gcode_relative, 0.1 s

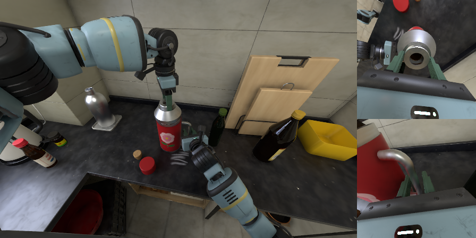R 598 -27 106, 91 25 -32, 26 -96 0, 29. L 591 69 284, 0 0 -100, 94 34 0, 62. Base. Head 3 43. Camera 192 4 568, 73 3 -68, 5 -100 0

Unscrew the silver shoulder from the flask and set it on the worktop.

T1 G91 G1 X-7.5 Y-2.5 Z2.6 A0.0 B0.0 C0.0 S38.3
T2 G91 G1 X0.3 Y-0.2 Z10.7 A0.0 B0.0 C0.0 S51.6
